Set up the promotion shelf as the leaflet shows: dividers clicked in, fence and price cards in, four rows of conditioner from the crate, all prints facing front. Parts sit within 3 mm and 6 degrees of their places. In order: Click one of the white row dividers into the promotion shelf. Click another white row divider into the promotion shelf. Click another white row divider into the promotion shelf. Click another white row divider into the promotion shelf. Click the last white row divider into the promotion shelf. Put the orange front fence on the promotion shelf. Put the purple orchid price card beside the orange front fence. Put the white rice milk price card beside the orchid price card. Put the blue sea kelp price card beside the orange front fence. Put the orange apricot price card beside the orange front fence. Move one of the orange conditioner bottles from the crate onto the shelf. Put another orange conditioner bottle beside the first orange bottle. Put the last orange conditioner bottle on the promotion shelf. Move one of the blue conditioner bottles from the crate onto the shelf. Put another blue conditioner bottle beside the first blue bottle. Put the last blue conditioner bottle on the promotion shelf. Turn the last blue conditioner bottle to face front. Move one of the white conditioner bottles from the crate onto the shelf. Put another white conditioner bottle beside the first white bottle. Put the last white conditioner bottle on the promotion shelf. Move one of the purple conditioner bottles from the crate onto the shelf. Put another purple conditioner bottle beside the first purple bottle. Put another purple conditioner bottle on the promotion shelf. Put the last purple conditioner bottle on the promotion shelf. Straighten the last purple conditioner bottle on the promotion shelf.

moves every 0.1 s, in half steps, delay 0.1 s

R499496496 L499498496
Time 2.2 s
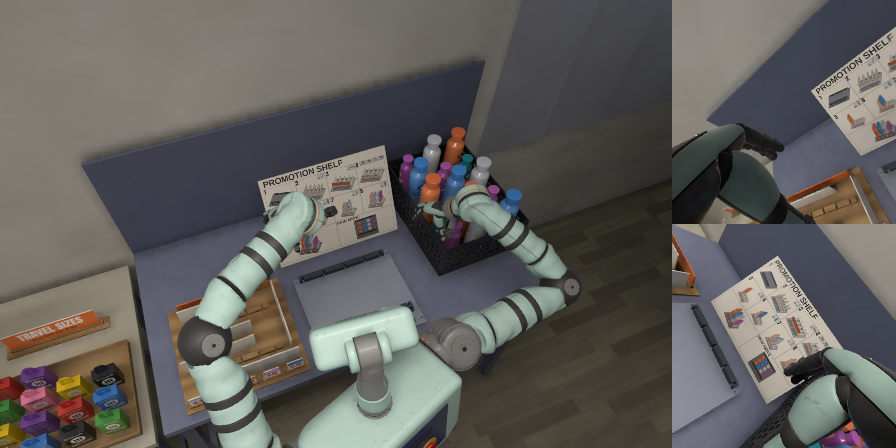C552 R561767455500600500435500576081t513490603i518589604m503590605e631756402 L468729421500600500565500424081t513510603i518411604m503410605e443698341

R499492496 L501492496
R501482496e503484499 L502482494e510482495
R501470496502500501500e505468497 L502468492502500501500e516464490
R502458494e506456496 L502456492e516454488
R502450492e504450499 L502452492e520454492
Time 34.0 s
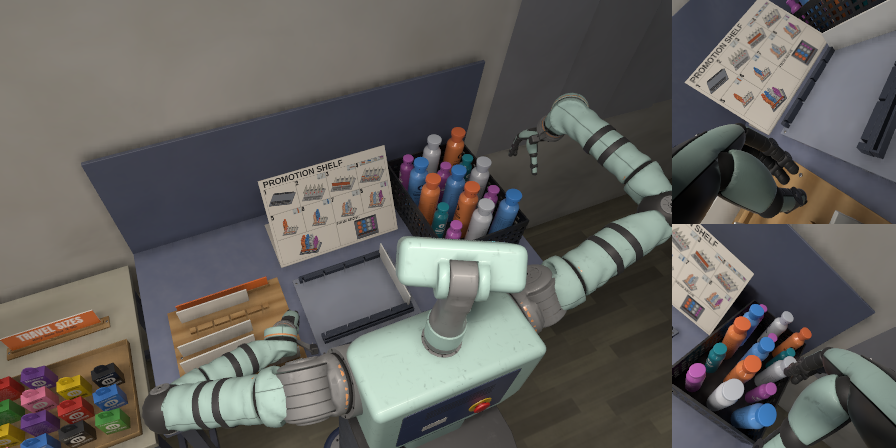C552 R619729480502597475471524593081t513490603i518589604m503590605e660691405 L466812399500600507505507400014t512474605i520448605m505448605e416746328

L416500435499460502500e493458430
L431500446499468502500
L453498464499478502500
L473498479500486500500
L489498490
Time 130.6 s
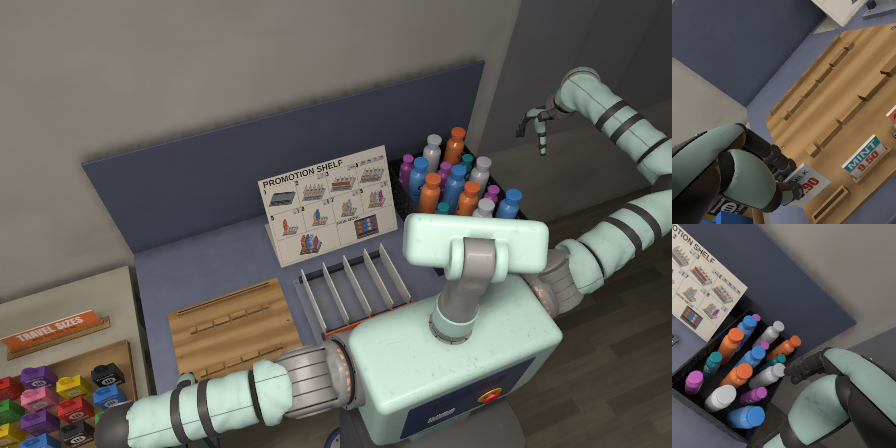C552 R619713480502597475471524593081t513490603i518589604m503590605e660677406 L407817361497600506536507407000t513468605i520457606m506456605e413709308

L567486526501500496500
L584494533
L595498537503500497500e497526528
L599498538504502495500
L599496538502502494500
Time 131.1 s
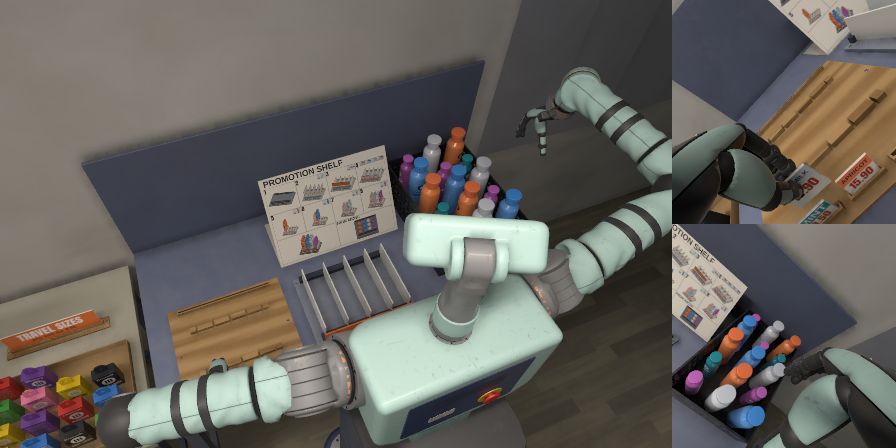C552 R619713480502597475471524593081t513490603i518589604m503590605e660677406 L426814369500600508537507407000t513468605i520457606m506456605e413710312

L599496538502500494500
L599498538502500494500e509554537
L600498536501500496500e514560540
L600498536501500496500e520564542
L598498536503500497500e528568543
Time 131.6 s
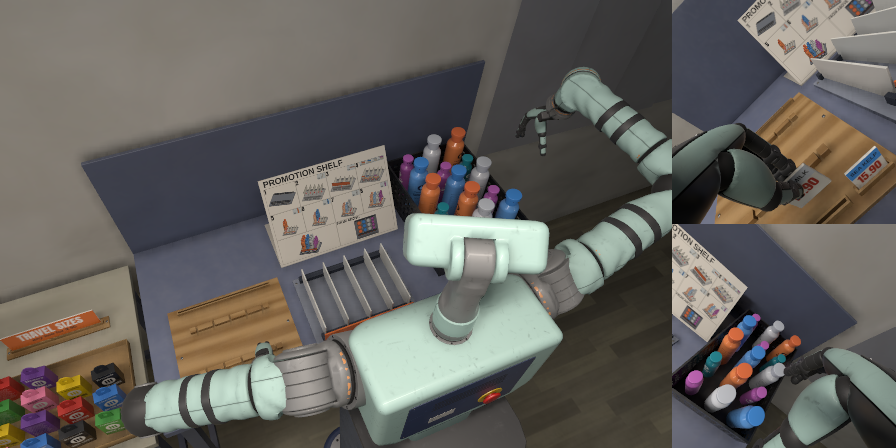C552 R619713480502597475471524593081t513490603i518589604m503590605e660677406 L457814381505599509537507407000t513468605i520457606m506456605e415724321

L597498538504500495500e535570543
L599496538502500494500e543572543
L600496536501500496500e551572544
L598496536501500496500e557568544
L597498538504500495500e564566544
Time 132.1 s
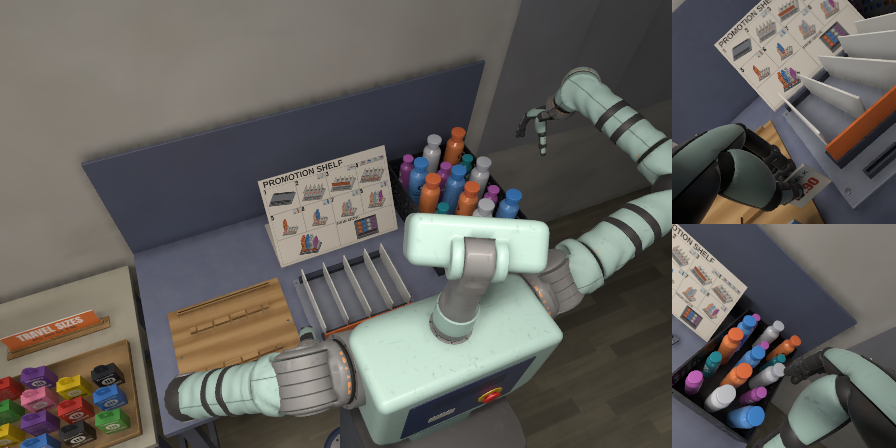C552 R619713480502597475471524593081t513490603i518589604m503590605e660677406 L485814393508599511537507407000t513468605i520457606m506456605e426744333

L597498538504500495500t502490497i500504499m499505498e571562542
L600496536e577556542
L598496536501500496500e581548541
L598496536502500494500e582540539
L594500535504500495500e582532539
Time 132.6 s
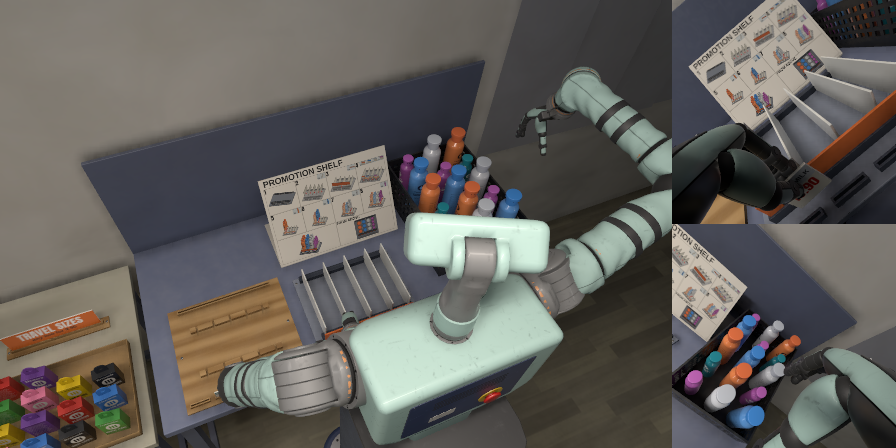C552 R619713480502597475471524593081t513490603i518589604m503590605e660677406 L513815404512599512538507408000t513468605i521457606m506456606e446761345

L590504533504500495500e583524537
L575512528e570516531
L555520520501502496500e555508524
L532522510e533504515
L511520504503500499500e516502509
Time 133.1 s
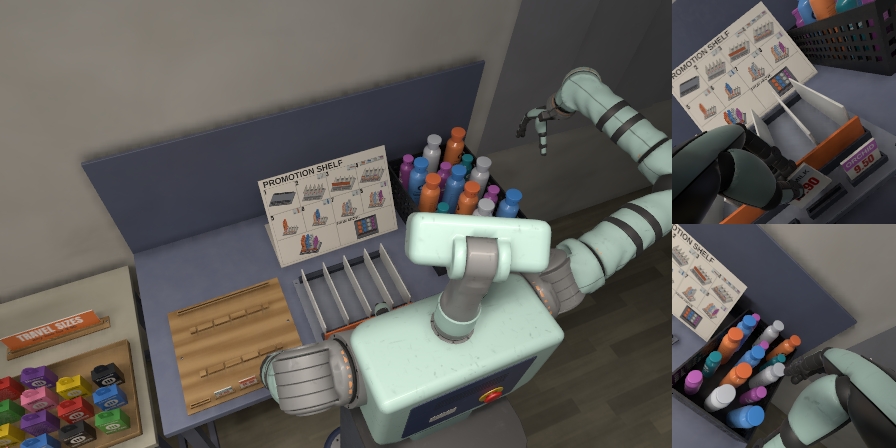C552 R619713480502597475471524593081t513490603i518589604m503590605e660677406 L534819412515598513538507408000t513468605i521457606m506456606e467767354

L501514498
hold
L499498497
hold
hold
hold
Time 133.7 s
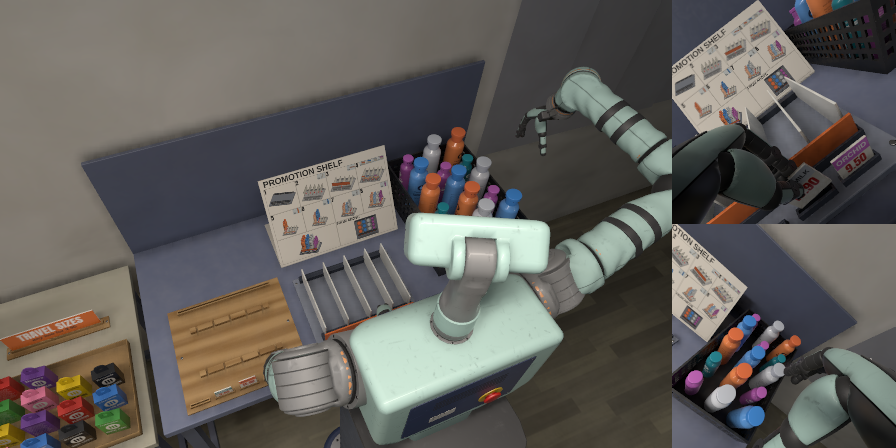C552 R619713480502597475471524593081t513490603i518589604m503590605e660677406 L535821412515598514538507408000t513468605i521457606m506456606e469767355

L499498497
hold
L497498495
hold
L499498497
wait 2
L496502499501494503500
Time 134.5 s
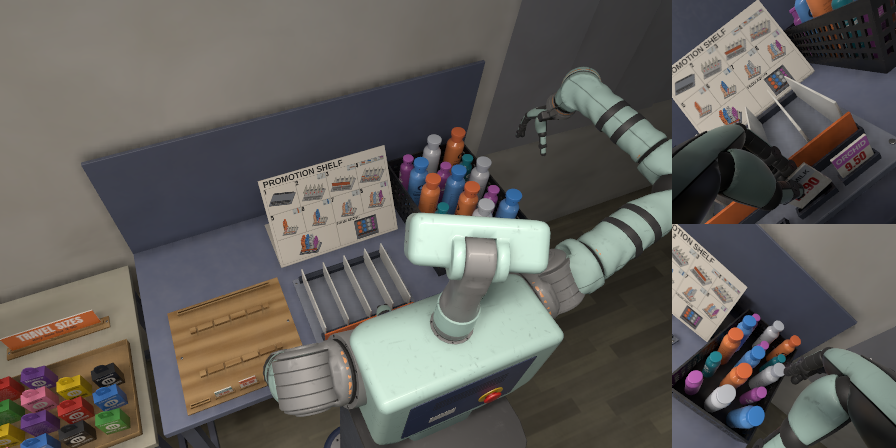C552 R619713480502597475471524593081t513490603i518589604m503590605e660677406 L535822412515598514538507408000t513468605i521457606m506456606e469767355

L494506498503490503500
L496506501
L497506501
L497504501500498500500
L497502501
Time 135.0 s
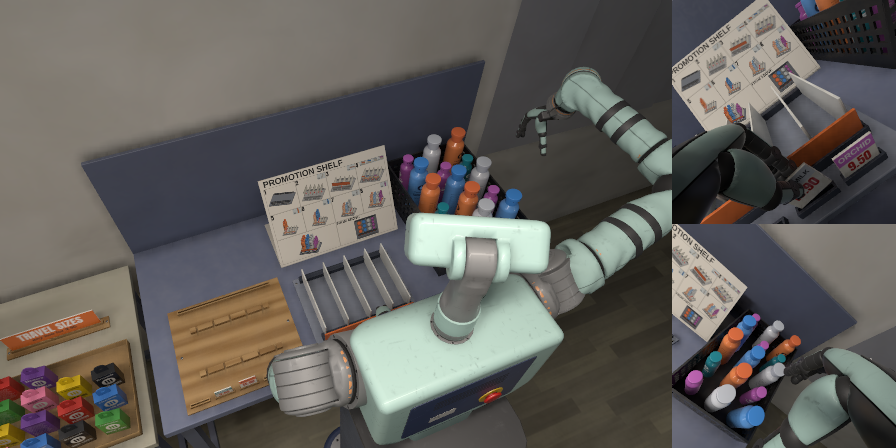C552 R619713480502597475471524593081t513490603i518589604m503590605e660677406 L534823413513598516542509410000t513468605i521457606m506456606e470768354

L496504499
L497504497
L499502496t502489496m499505497
hold
hold
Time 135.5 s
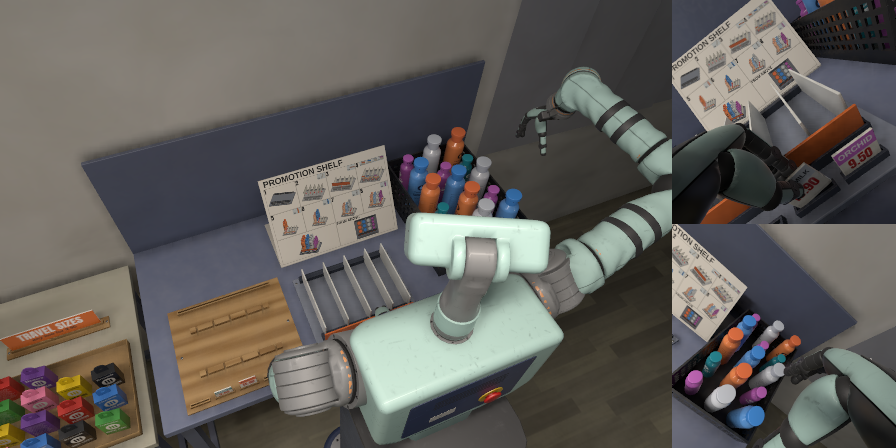C552 R619713480502597475471524593081t513490603i518589604m503590605e660677406 L533825413513598516543509410000t513468605i521457606m506456606e471768354

hold
L495498496501502498500
L491500495501504498500
L495502496498502506500
L504502499494500513500
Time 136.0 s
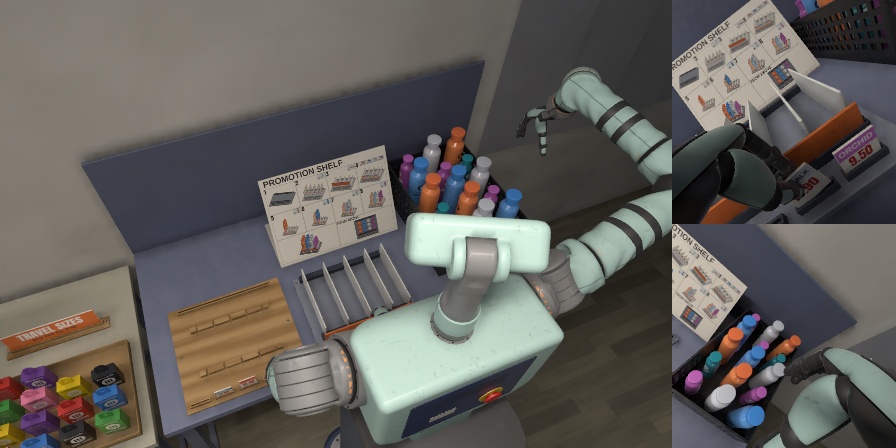C552 R619713480502597475471524593081t513490603i518589604m503590605e660677406 L533825413514598516541509409000t513468605i521457606m506457605e469768354

L508502501492500518500e534500513
L510504501492500518500
L508504502494500517500
L504502501496500511500
L501500498498500506500
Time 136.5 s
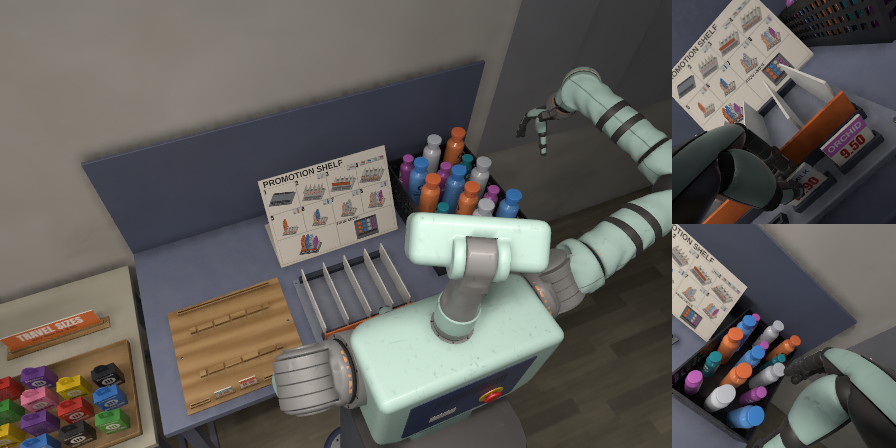C552 R619713480502597475471524593081t513490603i518589604m503590605e660677406 L534827413499600509540509409000t513468605i521457606m506457605e478768356

hold
hold
hold
Lt501492498i498503499m499503499
Lt500497499i499501499m500501499
Lt500501500i500499500m500499500
